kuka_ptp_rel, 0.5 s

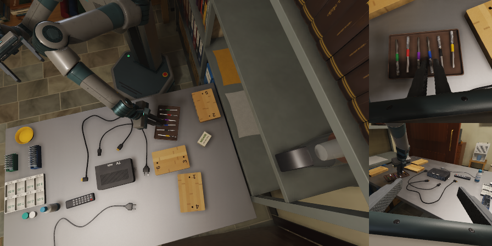R joints 46 29 -19 122 -92 69 -3, 570 -36 269, 25 94 -23, 95 -28 -13, 128. L joints 116 -12 129 113 -137 -29 -122, 452 553 45, -24 44 -87, 88 48 0, 14. Torso joints 593. Base. Camera 652 823 1053, -25 -14 -96, -49 87 0

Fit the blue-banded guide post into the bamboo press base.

L: PTP_REL {A1 -1.10, A2 0.51, A3 0.76, A4 -0.25, A5 0.97, A6 1.09, A7 -0.16}
